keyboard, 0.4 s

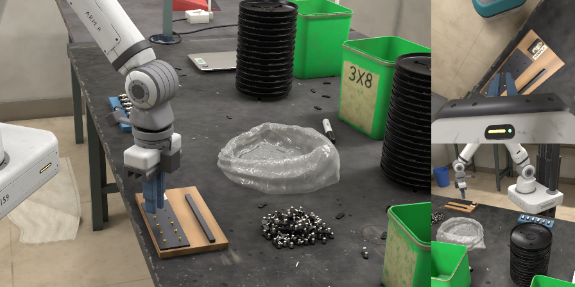R -91 573 988, 1 100 0, 49 0 87, 12. Camera 1385, 1 42 91, 100 -3 0

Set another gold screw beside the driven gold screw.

> f4
